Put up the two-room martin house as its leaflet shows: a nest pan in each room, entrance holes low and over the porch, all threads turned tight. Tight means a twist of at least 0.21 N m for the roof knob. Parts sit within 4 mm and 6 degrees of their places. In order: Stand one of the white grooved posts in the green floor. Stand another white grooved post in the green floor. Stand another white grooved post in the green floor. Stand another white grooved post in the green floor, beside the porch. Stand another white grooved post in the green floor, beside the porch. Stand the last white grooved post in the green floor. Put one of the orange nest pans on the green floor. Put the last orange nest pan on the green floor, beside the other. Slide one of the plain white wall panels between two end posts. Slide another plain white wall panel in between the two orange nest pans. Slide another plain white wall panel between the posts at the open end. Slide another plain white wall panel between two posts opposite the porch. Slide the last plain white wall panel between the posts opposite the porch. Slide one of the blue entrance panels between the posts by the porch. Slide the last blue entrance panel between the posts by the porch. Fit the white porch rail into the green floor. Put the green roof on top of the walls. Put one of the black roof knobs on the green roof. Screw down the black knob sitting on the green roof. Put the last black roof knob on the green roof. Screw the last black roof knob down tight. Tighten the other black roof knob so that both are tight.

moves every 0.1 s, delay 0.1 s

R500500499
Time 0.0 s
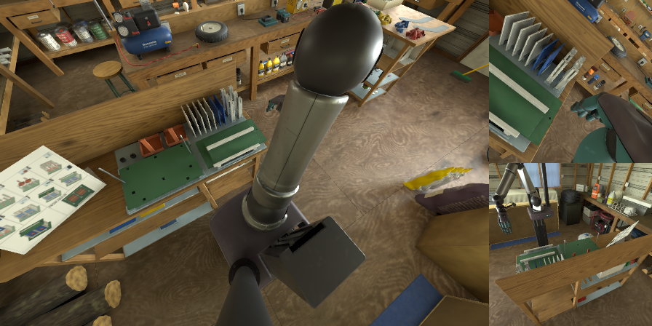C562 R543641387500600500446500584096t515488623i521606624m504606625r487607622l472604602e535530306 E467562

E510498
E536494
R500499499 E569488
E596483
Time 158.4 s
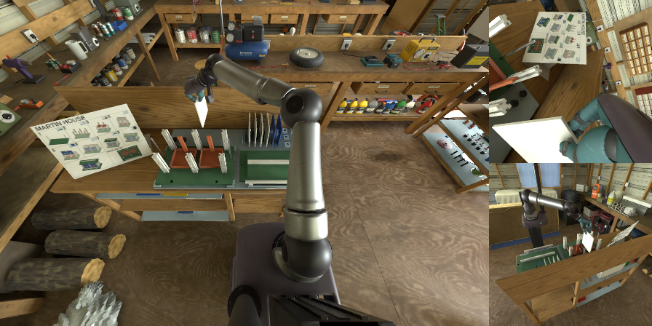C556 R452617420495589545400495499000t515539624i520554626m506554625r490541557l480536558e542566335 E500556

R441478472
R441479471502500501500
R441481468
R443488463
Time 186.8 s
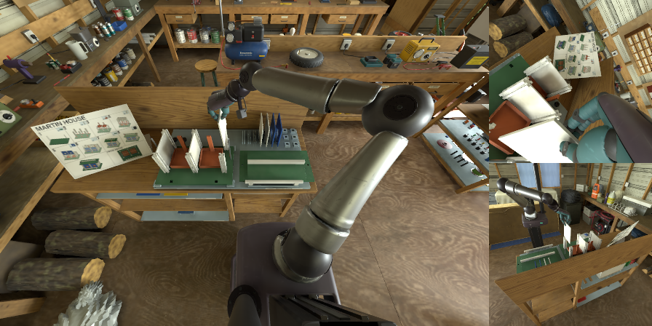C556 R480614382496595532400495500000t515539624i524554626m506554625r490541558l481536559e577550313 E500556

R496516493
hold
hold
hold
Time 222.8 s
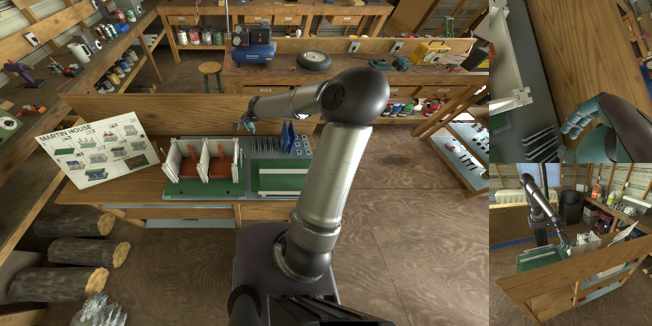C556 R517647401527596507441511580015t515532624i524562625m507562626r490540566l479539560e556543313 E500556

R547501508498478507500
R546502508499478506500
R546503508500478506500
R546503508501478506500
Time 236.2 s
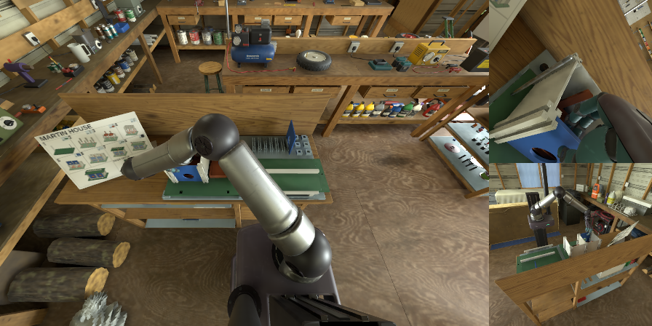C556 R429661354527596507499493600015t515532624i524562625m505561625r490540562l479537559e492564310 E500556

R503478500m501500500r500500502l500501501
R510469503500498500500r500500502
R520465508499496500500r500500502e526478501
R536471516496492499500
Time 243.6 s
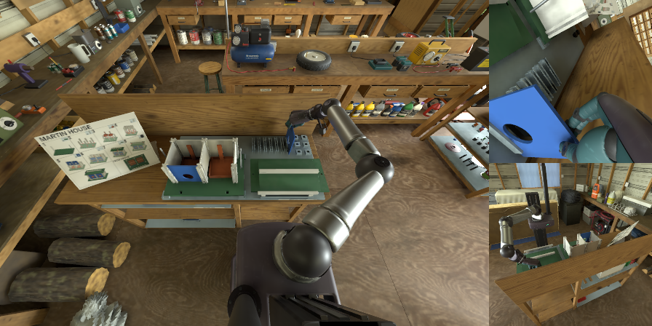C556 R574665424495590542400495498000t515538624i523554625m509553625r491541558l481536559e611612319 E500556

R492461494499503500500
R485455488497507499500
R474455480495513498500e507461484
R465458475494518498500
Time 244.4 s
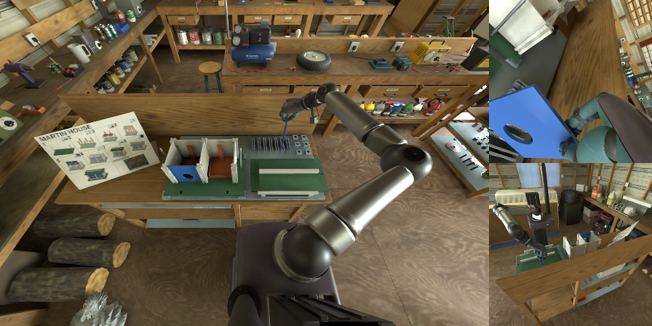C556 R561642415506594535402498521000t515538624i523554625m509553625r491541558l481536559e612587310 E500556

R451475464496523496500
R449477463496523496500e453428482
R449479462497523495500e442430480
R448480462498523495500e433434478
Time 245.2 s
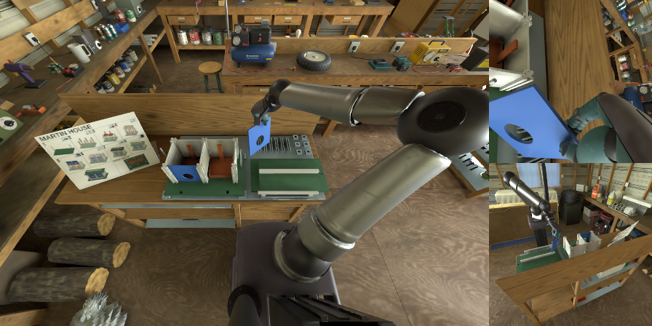C556 R526625388533593516430512571000t515538624i523554625m509553625r491541558l481536559e576539294 E500556

R450480462505523496500e445480476
R451481462506523496500e457488485
R451484462507523497500e466495496
R451487462508523497500e472500508
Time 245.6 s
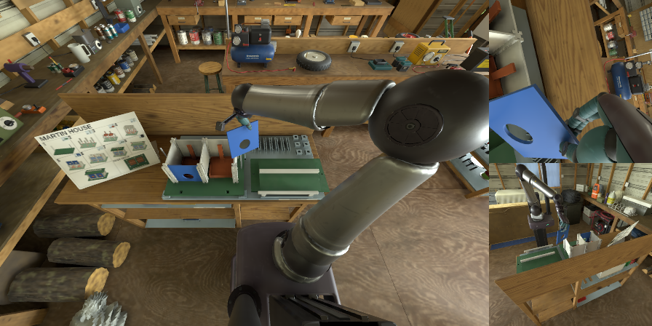C556 R508618376541590511453511588000t515538624i523554625m509553625r491541558l481536559e556530286 E500556

R451492463509523498500
R452497463509522498500
R455502465508520499500
R460505468507518499500
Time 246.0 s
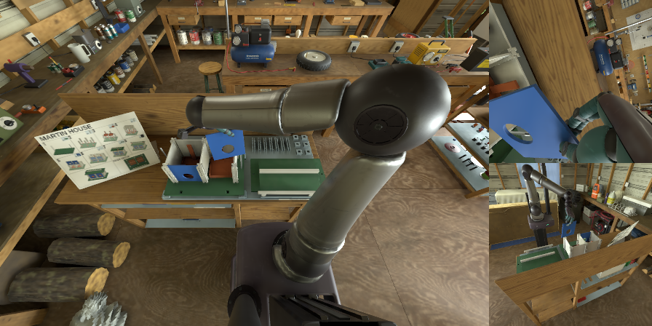C556 R491615363547588508479502598000t515538624i523554625m509553625r491541558l481536559e546531290 E500556

R471509476505513500500
R482512485503508500500
R492510492
hold
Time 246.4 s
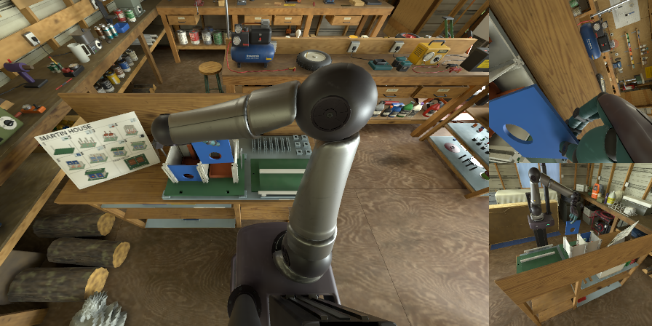C556 R480617354548587506496496600000t515538624i523554625m509553625r491541558l481536559e536535299 E500556

R501501498
hold
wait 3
R503499499
hold
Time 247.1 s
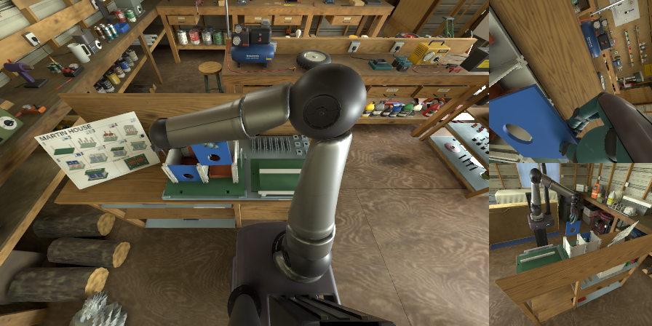C556 R479619353548587505497496600000t515538624i523554625m509553625r491541558l481536559e535536300 E500556

hold
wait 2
R501502500
R501504501
R501506501
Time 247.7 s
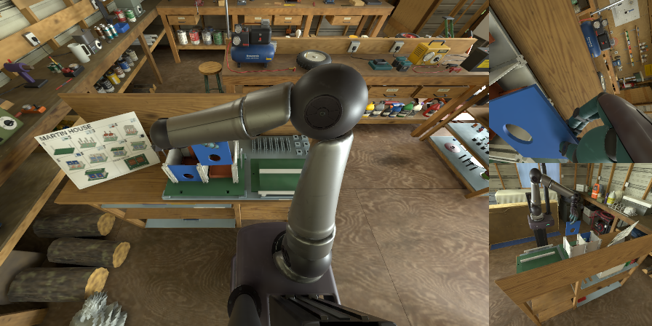C556 R479619353548587505497496600000t515538624i523554625m509553625r491541558l481536559e535536300 E500556

R501506500
R499505499
R498504499
R500505499500500502500
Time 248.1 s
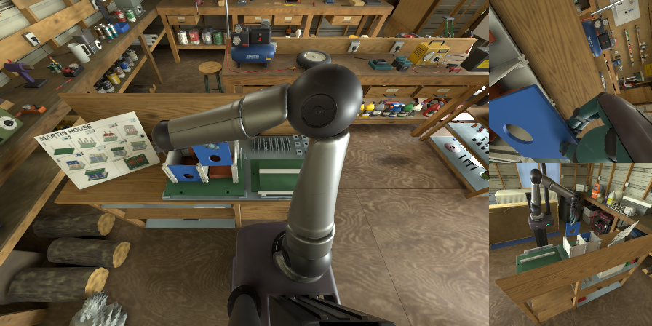C556 R479621354549587505497496600000t515538624i523554625m509553625r491541558l481536559e534536301 E500556

R505507498500500505500
R510510498501500507500e510497497
R511511498501500507500
R508508498
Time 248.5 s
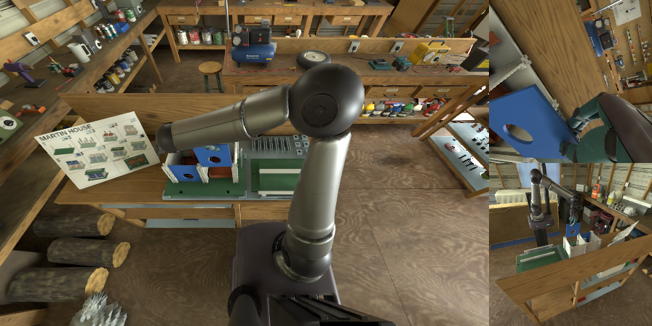C556 R480624354545589505497495600000t515538624i523554625m509553625r491541558l481536559e536536301 E500556

hold
hold
hold
hold
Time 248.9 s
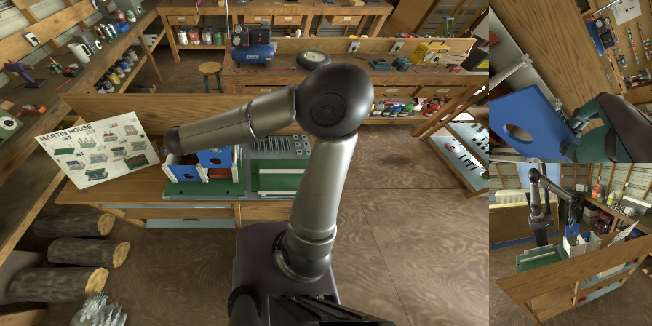C556 R481627354541591506497495600000t515538624i523554625m509553625r491541558l481536559e537536300 E500556

R503511499
R503525498501500501500
R503540498
R502549498
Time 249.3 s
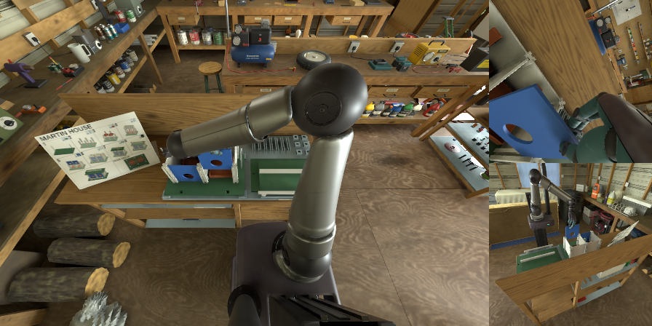C556 R482632354541591506497494600000t515538624i523554625m509553625r491541558l481536559e536536302 E500556

R501554498e481523532
R501554498e480526533
R501545499
R501535498
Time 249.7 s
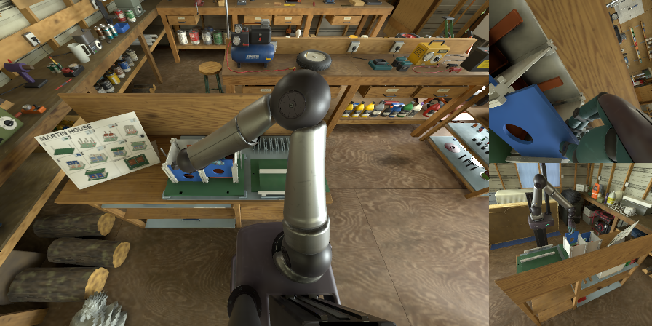C556 R482650353541591506497494600000t515538624i523554625m509553625r491541558l481536559e530543312 E500556

R501525499
R501519498
R502511499
hold
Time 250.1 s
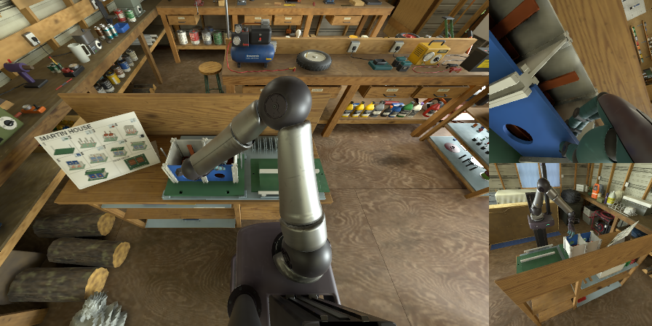C556 R482660353541591507497494600000t515538624i523554625m509553625r491541558l481536559e526549318 E500556

hold
R501500499
hold
Rt502520492i498490496m497489495l500499501
Rt501507498i499497499m499496499l500500501
Rt500499500i500501500m500501500l500501500
Rt500497500i500503500m500503500l500501499
Rt500496500i500505500m501505499
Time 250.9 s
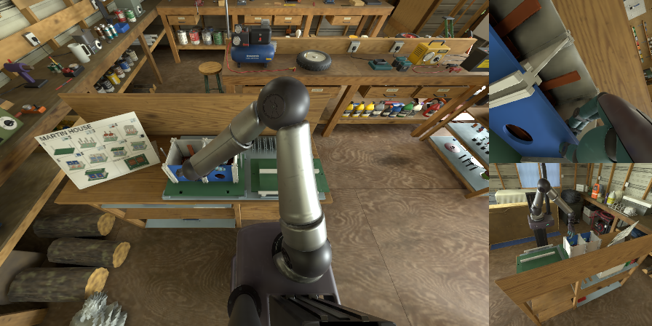C556 R482660353541591507497494600002t515537624i523555625m509554626r491541558l480536559e525549318 E500556

Rt500494500i500507500m500509499r500500503l500501500
Rt500497500i501505500m499506500r500499504
Rm498503500l500501500
R501498499m498500500l500501500
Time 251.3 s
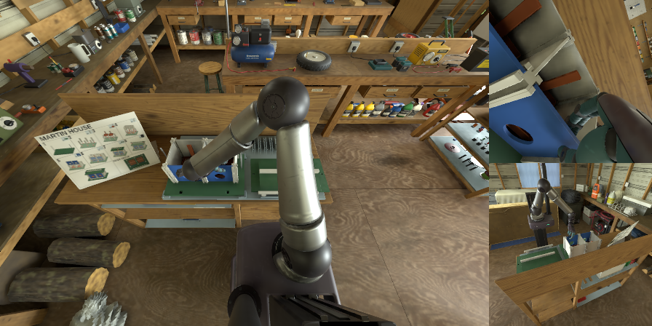C556 R482660353541591507497494600015t515532624i523561625m509563625r491541560l479537559e525549318 E500556

R501491499m498499500r499500502l500501500
R501483499l500501500
R501475499r500500502
R501472499r500500502l500501501
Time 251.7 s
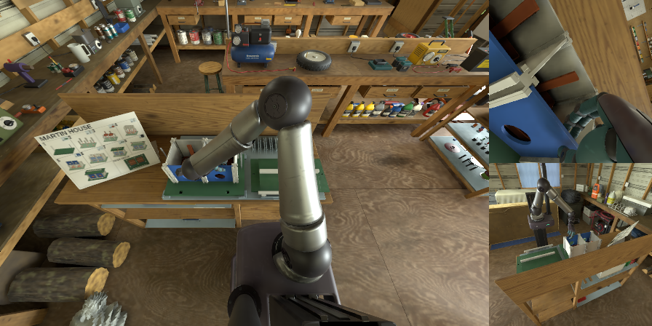C556 R482658353541591507497494600015t515532624i524562625m506562625r490540562l479538559e526548317 E500556

R501471499r500500502e512488487
R501474499r500500502
R501482499r500500502
hold
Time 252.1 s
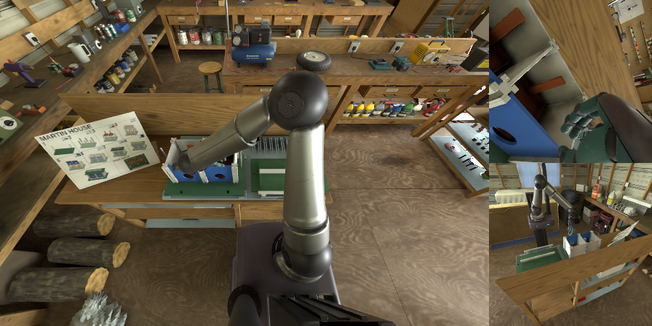C556 R482649353541591507497494600015t515532624i524562625m506562625r490540565l479539560e530543312 E500556

hold
hold
B499499500
B492496500
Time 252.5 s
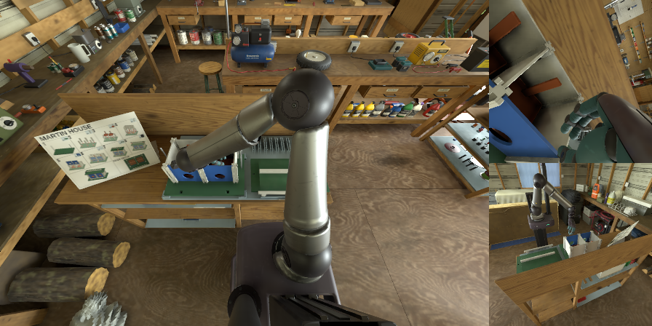C556 R482647353541591507497494600015t515532624i524562625m506562625r490540566l479539560e531542311 E500556

B479490500
B465483500
R503497495501500500500 B455477500
B451475500
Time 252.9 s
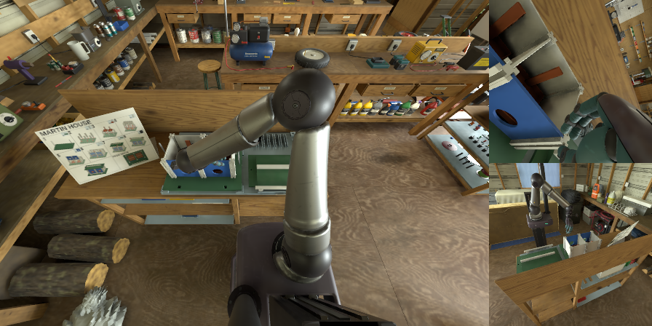C556 R482647352541591506497494600015t515532624i524562625m506562625r490540566l479539560e532542309 E500556

B453476500
B460480501
B473487501
B488494500
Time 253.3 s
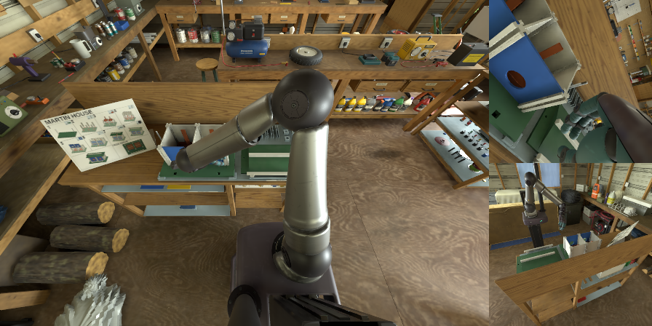C556 R482646354541591507497493600015t515532624i524562625m506562625r490540566l479539560e530543313 E500556

hold
hold
hold
hold
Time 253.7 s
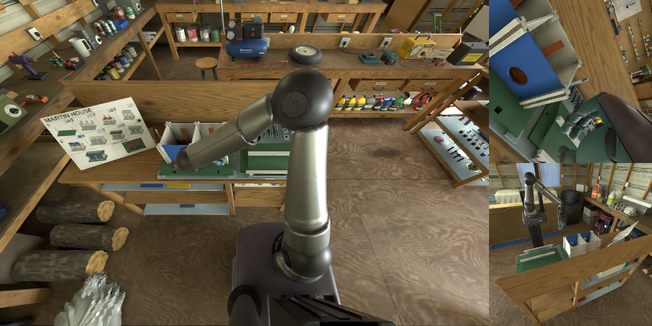C556 R482647353541591507497494600015t515532624i524562625m506562625r490540566l479539560e531543311 E500556

hold
R513506500t500495500i500504500m500504500
R525513504
R542522507500500501500
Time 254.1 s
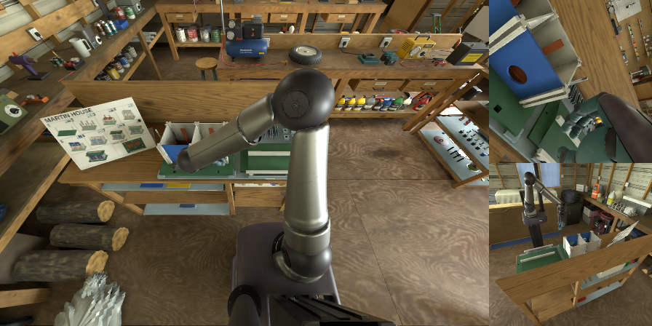C556 R484648354541591507497494600019t515529624i524564625m506564625r490540566l479539560e531542311 E500556

R552528509
R558532509499501502500m500501500e522501505
R560533509e523504509
R561533510
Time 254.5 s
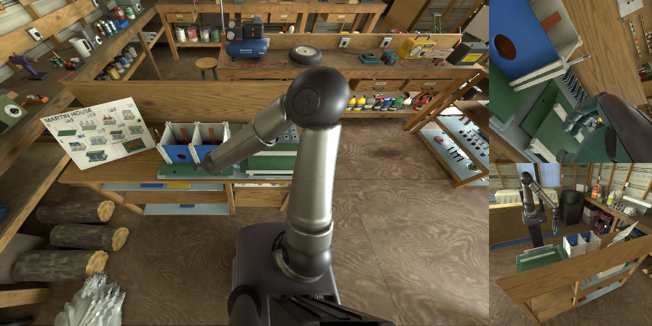C556 R501657357540592506498494600024t515527624i524566625m506566625r490540566l479539560e537542311 E500556

R561533509500500501500
R560533509500500502500
R559532509
R554532508
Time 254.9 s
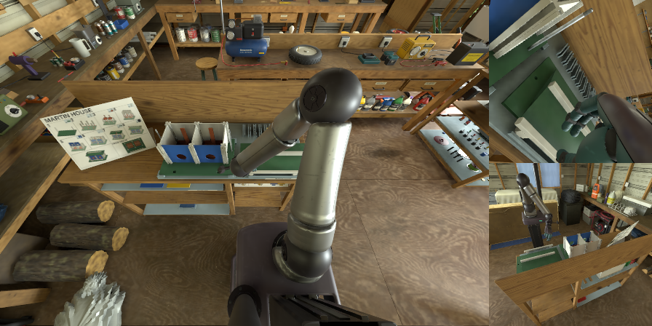C556 R519668360539592506498494600024t515527624i524566625m506567625r490540566l479539560e545544315 E500556

R546530507500500501500
R532529504
R520526502
R509524501
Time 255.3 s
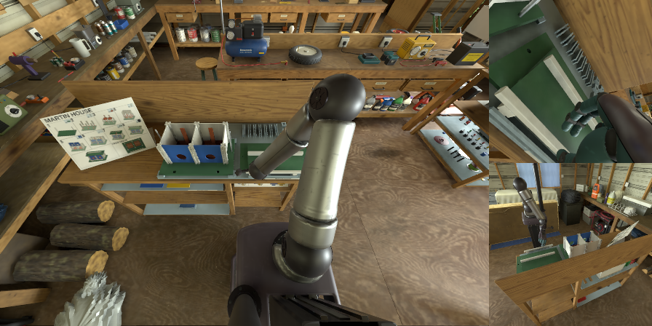C556 R536680363537593505498495600024t515527624i524566625m506567625r490540566l479539560e552550321 E500556

R504521500
R501514499
hold
hold
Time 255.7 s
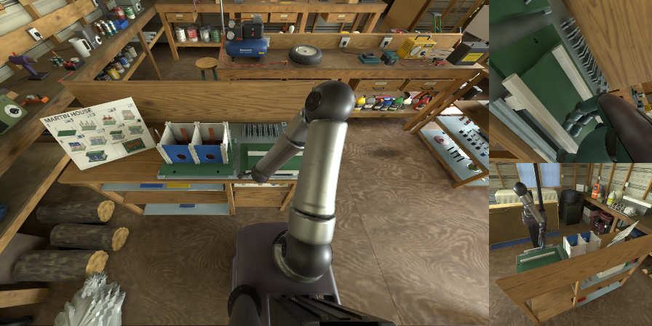C556 R538687363537593505498495600024t515527624i524566625m506567625r490540566l479539560e554557328 E500556

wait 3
R500500500
hold
R500500500
hold
hold
Rt500504500i500496500m500496500
hold
